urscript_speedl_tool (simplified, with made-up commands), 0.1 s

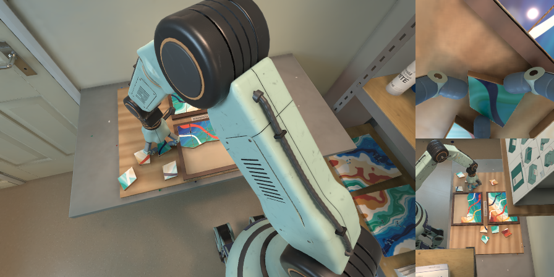R -174 662 343, 0 100 1, 43 0 -90, 43, tips 0 -27 133, 28 13 135, -28 13 135. Base. Camera 685, 0 87 49, 100 0 0

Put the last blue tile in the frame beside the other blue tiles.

speedl(in_tool([0.010, 0.014, -0.081, 0.00, 0.00, 0.26]), a=5)
rq_move(204)
set_thumb([0.000, 0.000, 0.000])
set_index([0.000, 0.000, 0.000])
set_middle([0.000, 0.000, 0.000])
set_base([0.000, 0.000, 0.00])
